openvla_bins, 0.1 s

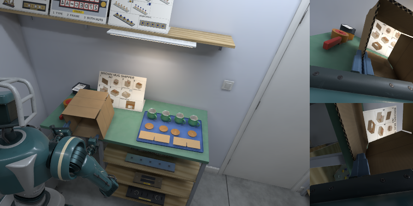R -422 246 1445, 7 -47 88, 11 -87 -48, 0. L -617 140 1405, 8 -59 80, 99 -3 -12, 3. Base. Camera 1104, 10 -80 -59

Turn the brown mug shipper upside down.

128 128 128 128 128 128 0 133 128 128 129 121 139 1 128 128 128
